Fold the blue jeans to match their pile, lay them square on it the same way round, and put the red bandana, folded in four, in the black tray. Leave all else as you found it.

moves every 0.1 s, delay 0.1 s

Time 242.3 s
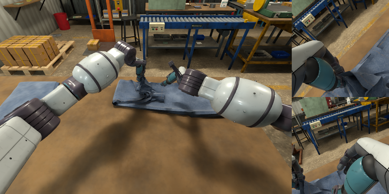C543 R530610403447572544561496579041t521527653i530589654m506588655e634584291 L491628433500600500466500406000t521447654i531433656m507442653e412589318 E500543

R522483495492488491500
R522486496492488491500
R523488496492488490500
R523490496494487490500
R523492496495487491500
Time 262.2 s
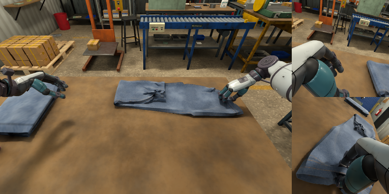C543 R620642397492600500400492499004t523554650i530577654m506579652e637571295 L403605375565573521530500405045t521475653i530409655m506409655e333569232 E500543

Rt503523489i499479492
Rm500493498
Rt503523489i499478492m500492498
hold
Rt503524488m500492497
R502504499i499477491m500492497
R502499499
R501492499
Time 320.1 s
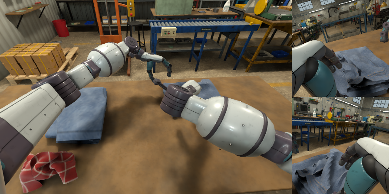C541 R545611378500586552581470550075t521510653i530606655m506606655e617589274 L523615430534590472406530481075t521490653i530394654m505394654e422578348 E524541

Re508467509
R500499501e507466509
Re505474507
hold
hold
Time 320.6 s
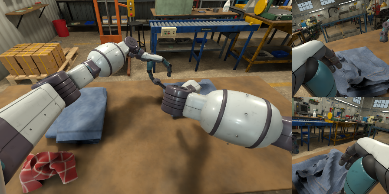C541 R545611378500586551581470550075t521510653i530606655m506606655e621573279 L523615430534590472406530481075t521490653i530394654m505394654e422578348 E524541

hold
R497503505500502500500 L502502499501501499500
R494508511500504499500 L505506499501503499500
R489514519501507498500 L509511499501505498500
R487518525501510497500e465509524 L512513499501506498500
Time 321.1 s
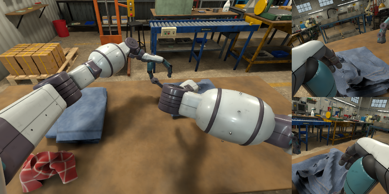C541 R543612381502586551583470547075t521510653i530606655m506606655e618573281 L524617430534590472406531484075t521490653i530394654m505394654e423579349 E524541

R485521528501512497500e457510527 L514515497502507498500
R484520530501513497500e454510527 L514514497502508497500
R484521528501512497500e453512524 L514514496502508497500
R485519527501511497500e455511521 L513513497502507498500
R489515522502509498500e463508516 L510509498502506498500
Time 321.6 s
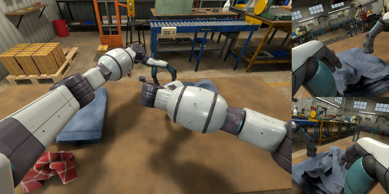C541 R537623395517585550589465529075t521510653i530606655m506606655e598579293 L531624428535589470407536497075t521490653i530394654m505394654e435581349 E524541

R491511516501507498500 L508508498501504499500
R496505508 L505503499501502499500
L502500499
R501500500501500500500
R500500500
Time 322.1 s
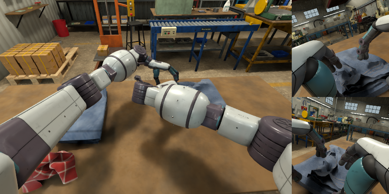C541 R534626401523584549591463521075t521510653i530606655m506606655e586581298 L534626427535589470407538502075t521490653i530394654m505394654e441581350 E524541

hold
hold
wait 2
L499500501
hold
hold
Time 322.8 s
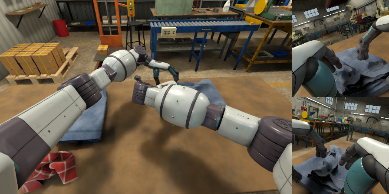C541 R534626401523584550591463521075t521510653i530606655m506606655e586581298 L533626428535589470407538502075t521490653i530394654m505394654e441581350 E524541

hold
R501502501t500497500i500502500m500502500 L502502499t500502500i500497500m501498500
R503505502t500494500i500506500m500506500 L504505498t500506500i500494500m501494500
R505508503t500493500i500507500m500507500 L506508498500500501500t500507500i500493500m500493500
R506510503 L506510498
R506512503 L506512498
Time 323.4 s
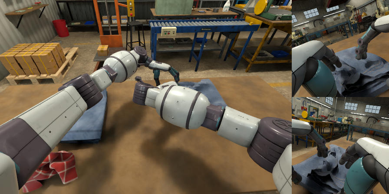C541 R535628402523584550591463521085t521506653i530611655m506611655e586582298 L535628427535589470407537502085t521494653i530389655m506389654e443582349 E524541

R505514503 L505514497
R504514502 L504514498
R502513501e498503499 L502514499
R501513500e497502500 L501513500
R500512500 L501512500
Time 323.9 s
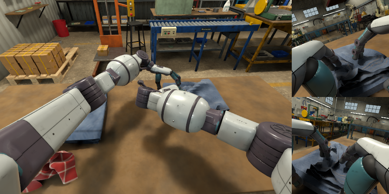C541 R538635403523584550591463521089t521503653i530613655m506613655e586585296 L537635426535589470407537502089t521497653i530387655m506387654e446584349 E524541

R500511500 L501510500
R500507500 L500507500
R500504500 L500505500
Rt500498500 Lt500501500
hold
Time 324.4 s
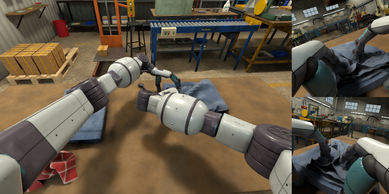C541 R538639403522584550591464521088t522505653i530613655m506613655e585587297 L537639427534589470407536502089t521496653i530387655m506387654e448585349 E524541

R501503502500501499500t499497500
Rt498496500
L500505500499500499500t500502500
hold
hold
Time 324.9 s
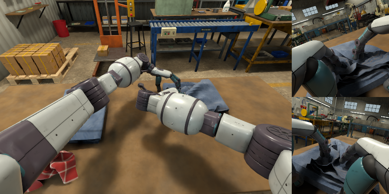C541 R538639404522584550591464520088t522504654i530613655m506613655e585587297 L537639427534589470407536502089t521496653i530387655m506387654e449585349 E524541

R501504501t499499500i500498500m500499500 Lt500499500i500502500m500502500
R501505501t499503500i500495500m500495500 Lt500495500i500506500m500505500
Rt499507500i500492500m500492500 L501506500t500491500i500509500m500509500
R502506502t499510500i500490500m500489500 Lt500489500i500511500m500511500
Rt499510500i500489500m500489500 L502505500t500488500i500511500m500511500
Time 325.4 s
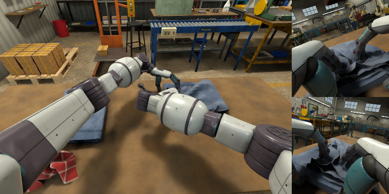C541 R537639403522584550591464520079t522508654i530607655m506607655e585587297 L537639427533589470407536502077t522491653i530394655m506393654e449585349 E524541

Rt499509500i500489500m500488500 L502505501t499489500i500511500m500511500
R502504501t498509500i500489500m500488500 Lt499490500i500511500m500511500
R502503501t498509500i500494500m500494500 L502503500t499491500i500505500m500510500
R502503501t498509500i500495500m500494500 Lt499493500i500505500m500505500
Rt499504499i500496499m500496499 L502502500t499498500i500503500m500504500
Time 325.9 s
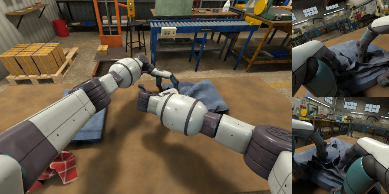C541 R538640403523584550591463520050t522522654i530592655m506593655e584588296 L538640427534589470407536502047t522476653i530408655m506409655e450585348 E524541

R502502500t500517496i500485497m500490497 L501502500t499497500
R502502500t502531491i500477494m500485495 L501503500t500495499i500504499m500503499
Rt502530492i500479495m500486496 Lt501481496i500512497m500507498
R501502500t501517495i500488497m500489498 L502503500t502472493i500518496m500511497
R500503500t500505499i500493499m500493500 Lt501480495i500513497m500508498
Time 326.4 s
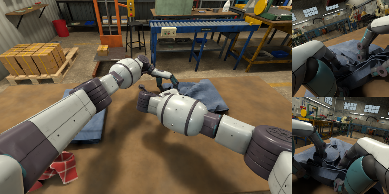C541 R539641404523584550591463520016t523543649i530577652m506581652e584588296 L538641427534589470407537502030t523466652i530417653m506414654e451585348 E524541

Rt499500501i500496500m500495500 L500502500t500492498i500507499m500505499
R499503500t499497501i500497500m500496500 L500502501t499502501i500502500m500502500
R500504500t498497501i500498501m500496500 Lt498504502i500501501m500501501
Rt499498501i500499501 Lt498505502i500500501
Rt499498501 L500502500
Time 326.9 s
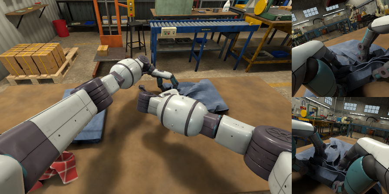C541 R539641403524583550591462520021t523537652i530576653m506580654e585588296 L538641427535589470407537502023t523462652i530419654m505418653e452585348 E524541

Rm500496500 Li500502500m500502500
R500503501t499500500 Li500502500
Rt499500500i500500501 Lt500501500i500501500
hold
Rt499508499i500495499m500494499 Lt500493499i499506499m500504500
Rt501521494i500487495m501490496 Lt501480494i499513496m501508498
R500504501t502533488i499479491m501485494 Lt503468489i499521493m501512496
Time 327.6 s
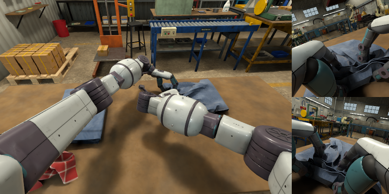C541 R539641404524583550590462520021t523536653i530575654m506579655e584588296 L538641427535589470407537502022t522463652i530421654m505420654e451585348 E524541

Rt503533487i499478491m501484494 L500503501t503468488i500522492m501512496
R500504500 L500503501m500511496
Lt503472489i499522492m500511496
R500505500t502529488i500478491 L500504501t503472488i499523491m500512495
R499506501t502530488i500477491m500485494 L500505501t503471488m501512496
